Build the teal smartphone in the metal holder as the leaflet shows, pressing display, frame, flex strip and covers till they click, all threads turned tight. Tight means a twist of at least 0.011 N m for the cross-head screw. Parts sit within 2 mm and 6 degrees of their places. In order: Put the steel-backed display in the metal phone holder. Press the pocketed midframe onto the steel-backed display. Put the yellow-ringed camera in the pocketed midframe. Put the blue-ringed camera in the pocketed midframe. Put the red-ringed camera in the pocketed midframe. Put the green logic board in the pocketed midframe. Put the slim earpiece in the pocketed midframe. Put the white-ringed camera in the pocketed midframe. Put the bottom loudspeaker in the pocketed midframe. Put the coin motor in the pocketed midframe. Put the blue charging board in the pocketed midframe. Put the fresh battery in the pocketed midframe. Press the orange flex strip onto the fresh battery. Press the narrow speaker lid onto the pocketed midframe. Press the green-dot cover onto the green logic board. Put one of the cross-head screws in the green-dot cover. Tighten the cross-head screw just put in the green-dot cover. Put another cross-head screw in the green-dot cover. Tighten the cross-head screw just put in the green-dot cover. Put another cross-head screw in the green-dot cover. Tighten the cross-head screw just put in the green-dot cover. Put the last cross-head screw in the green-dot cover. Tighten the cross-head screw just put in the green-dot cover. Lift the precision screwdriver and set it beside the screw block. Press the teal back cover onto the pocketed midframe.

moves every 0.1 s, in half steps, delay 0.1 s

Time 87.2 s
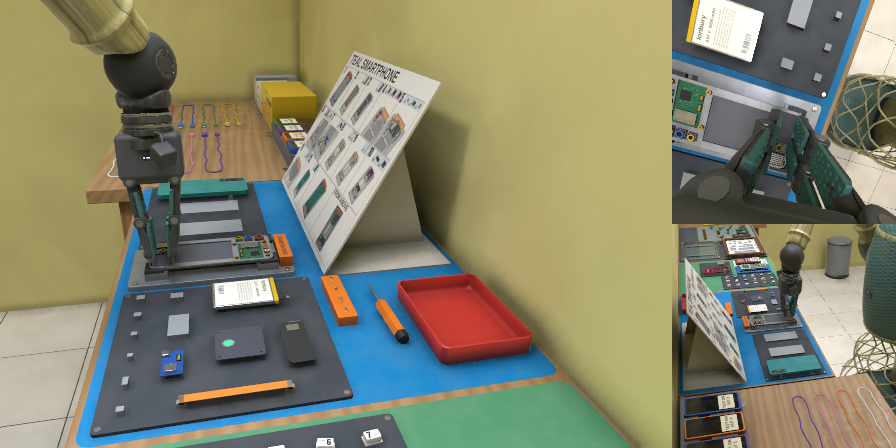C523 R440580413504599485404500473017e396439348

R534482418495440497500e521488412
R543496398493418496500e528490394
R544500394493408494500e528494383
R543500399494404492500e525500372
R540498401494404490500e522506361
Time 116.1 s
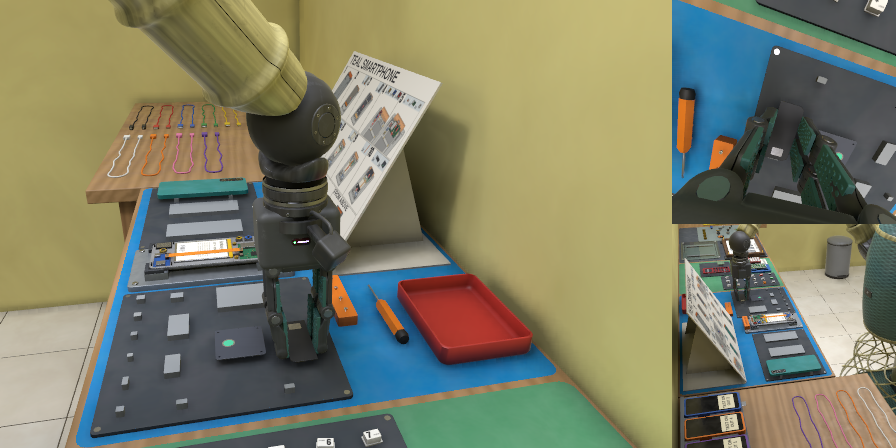C523 R490585372500600499403500474028e426452305

R482454514
R457464538e472478513
R433484561
R419496574
R416498577e467478555
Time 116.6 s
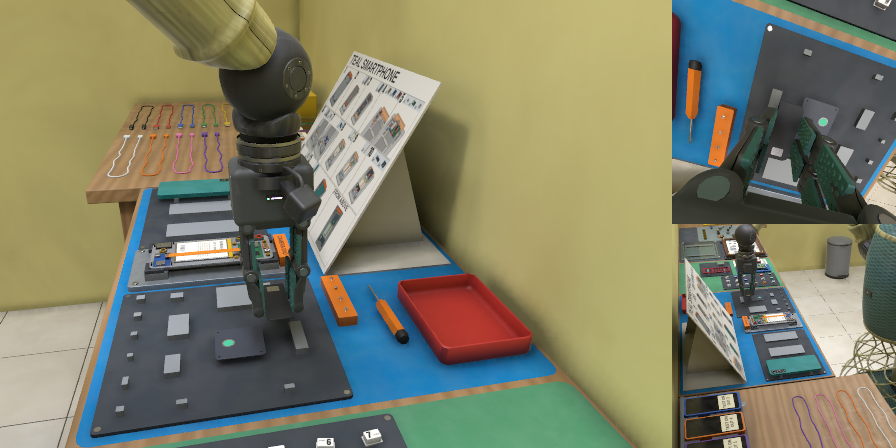C523 R481577379500600499403500474028e418446309

R414498577e469482554
R414500577502502501500e468482554
R413500579e467484557
R414500577e466486559
R417498574499500502500e465490555
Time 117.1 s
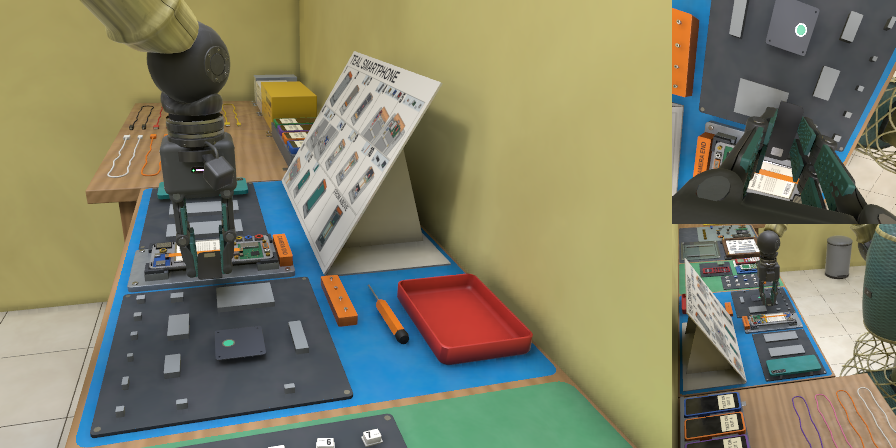C523 R458577400501600499403501475028e408440325

R422500569e468494552
R438510554e480498544
R460520535e493502535
R483520518e503506519
R497514505
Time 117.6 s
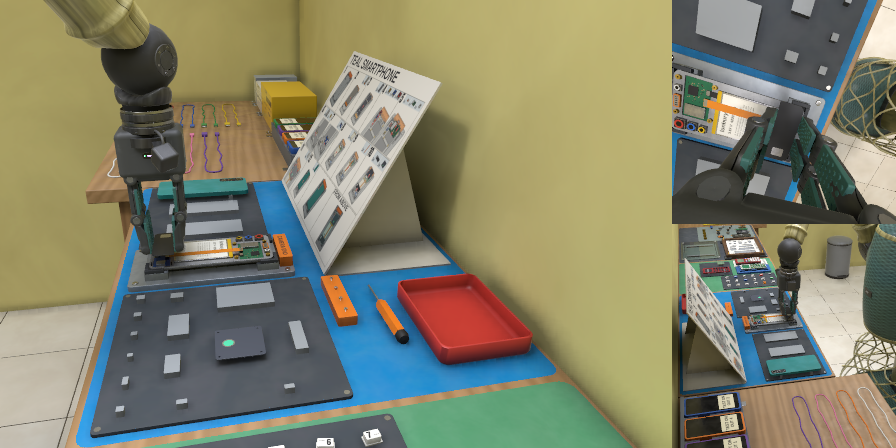C523 R440579416501600498403500475028e401438339

R500508500
hold
hold
hold
R500500500
R500504500
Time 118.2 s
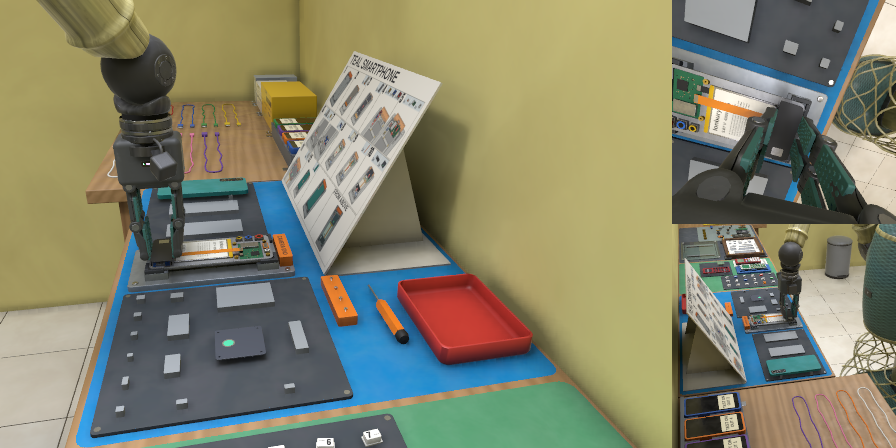C523 R439581416500600498403500475028e402439341

R500506500
hold
R500502500
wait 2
R500502500500502500510
R500502500500502500506
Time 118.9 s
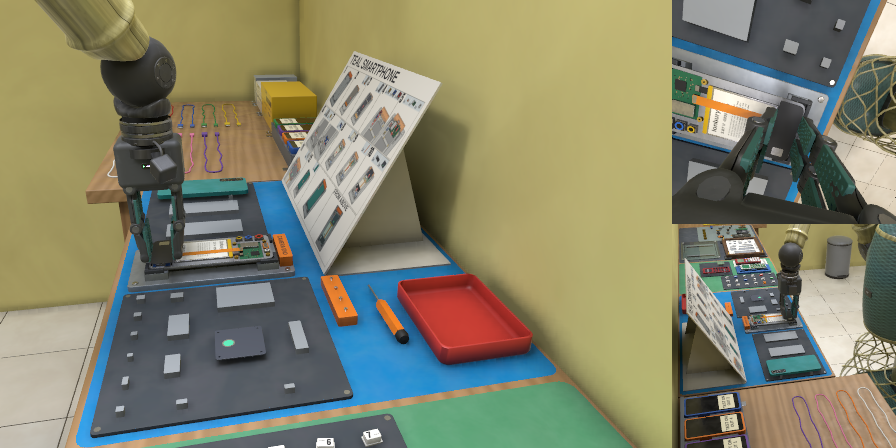C523 R439582416500600499403500475028e402439341

hold
hold
hold
hold
R500498500
R500492500
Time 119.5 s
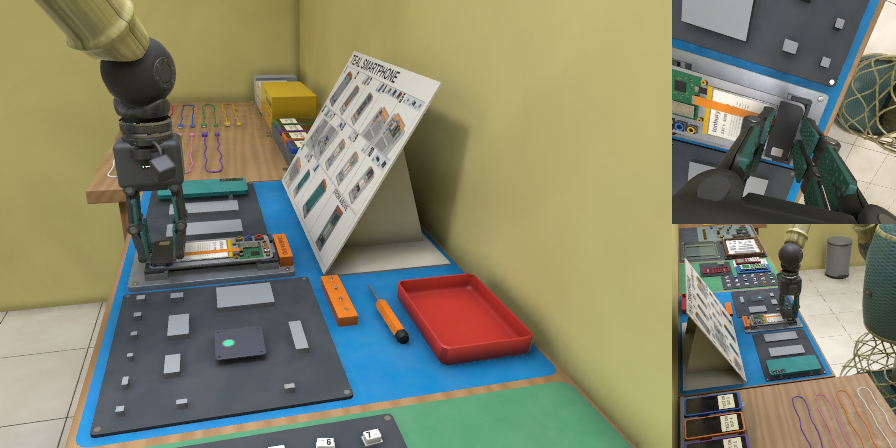C523 R439582416501600499403500476034e401439341

R499488502500500500479
R499488502
hold
R500498500
hold
hold
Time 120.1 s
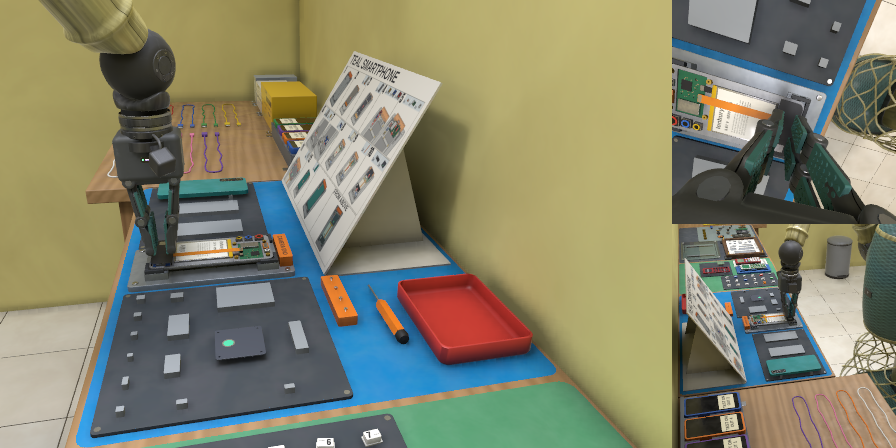C523 R439580416501600499403500476013e400439340

R499502502
R500508500
R500514500
R500518500
R500518500
R500522500
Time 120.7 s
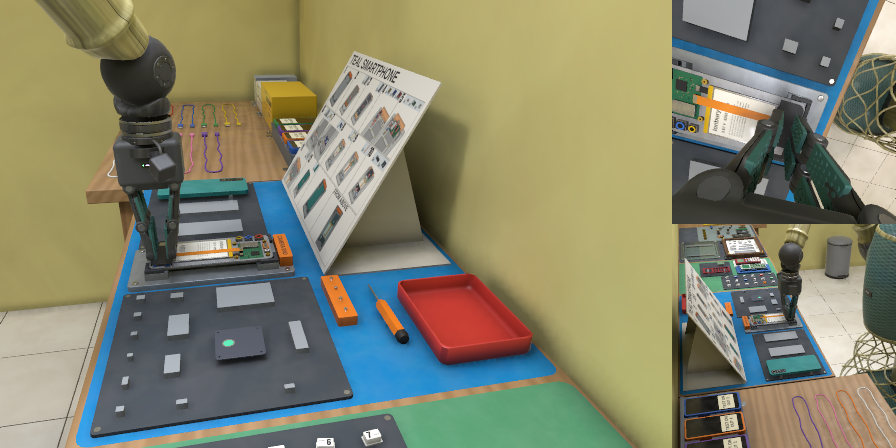C523 R439582417501600499403500476013e401439342

R500524500e514510508
Re514512508
R500518500
R500504500
R500492500
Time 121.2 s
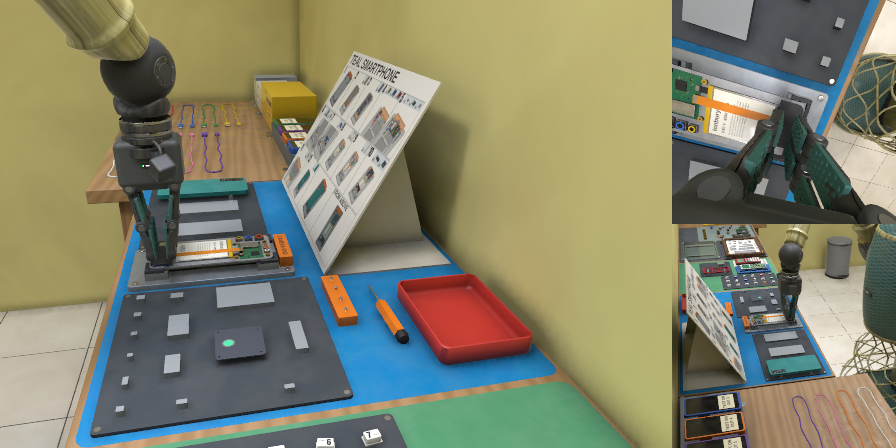C523 R439582417500600499403500476013e402439341

R500484500
R500482500
hold
R500498500
hold
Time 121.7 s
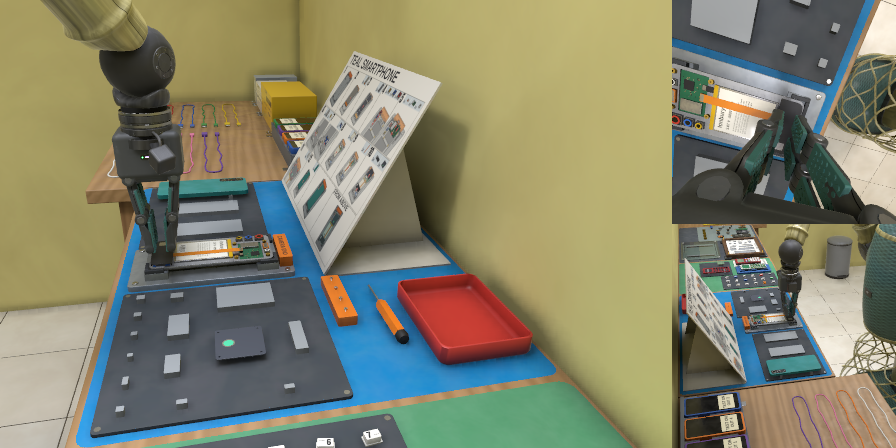C523 R439579417501600499403500476013e401438339

hold
R507482487500500500540
R520466472500500500540
R538472442500500500540e510492438
R555490417500500500534e523500425
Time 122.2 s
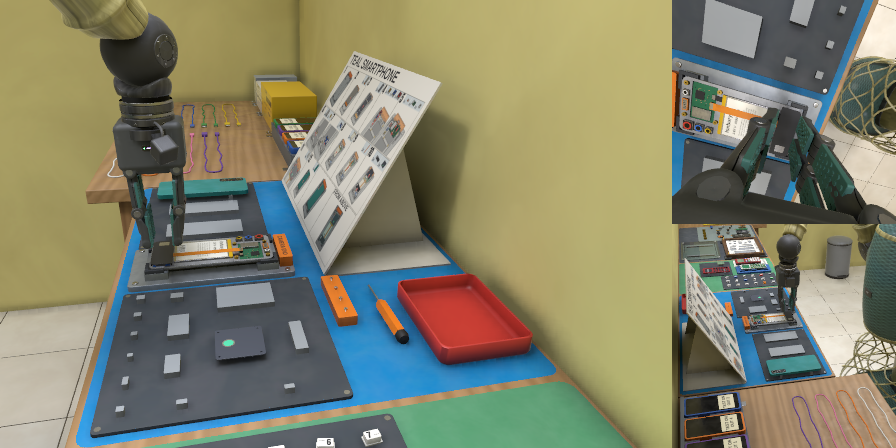C523 R442574412501600499403500476037e400437336

R564500405e526504424
R565500401e523504425
R563500401e521506425
R565502399e519510426
R567502400e517512428
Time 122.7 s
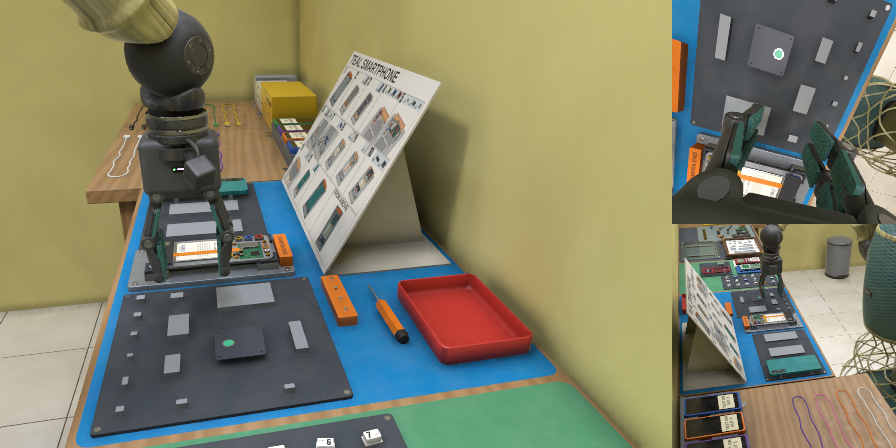C523 R459574386500600499403500476059e406438314

R564500403e516514430
R559506408
R552516420
R533530451
R515538481e525516500
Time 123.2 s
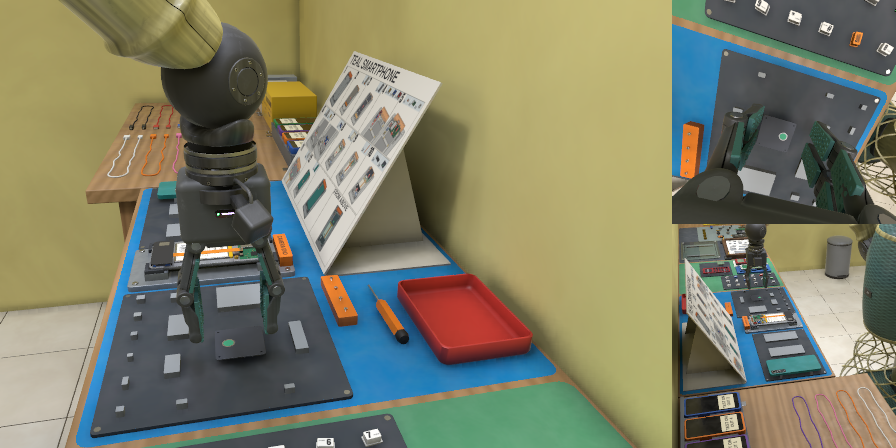C523 R475577363500600500403500476059e411442296

R503526497e517510505
R500510500500500500500e505502505
Re499500504
hold
hold
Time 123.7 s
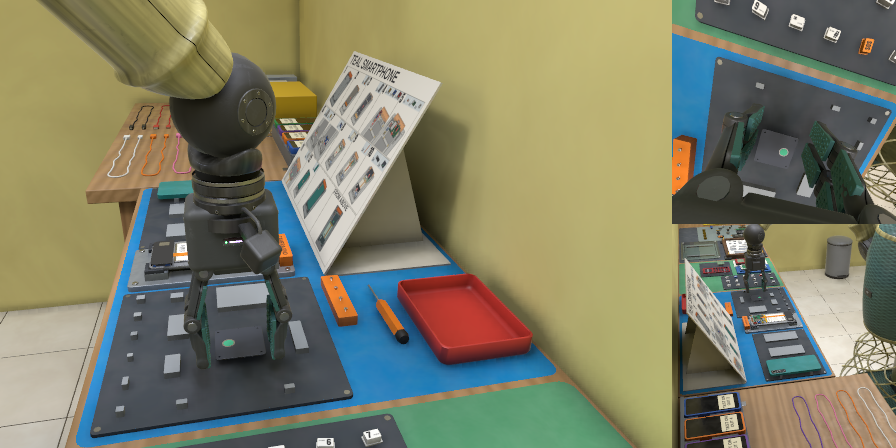C523 R476581361500600499403500476059e415444296

hold
R498510506
R497522510
R498526508
R497520503
R498510499
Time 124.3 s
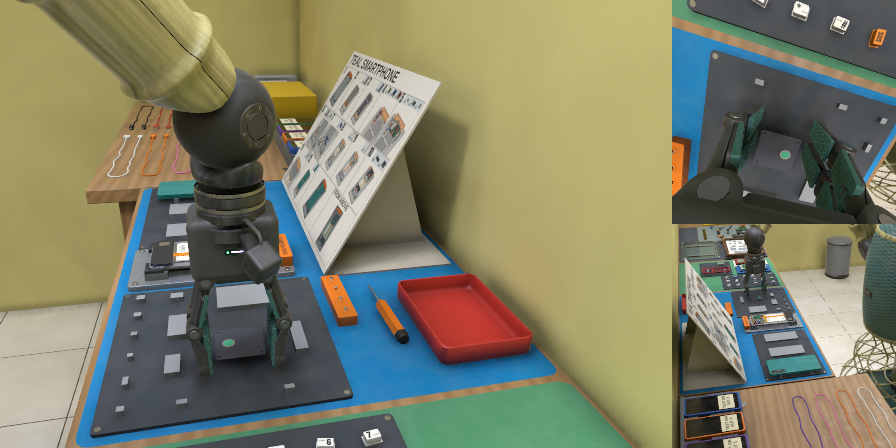C523 R476585363500600499403500476059e417445299

R500504500
hold
R498500499500500500485
hold
hold
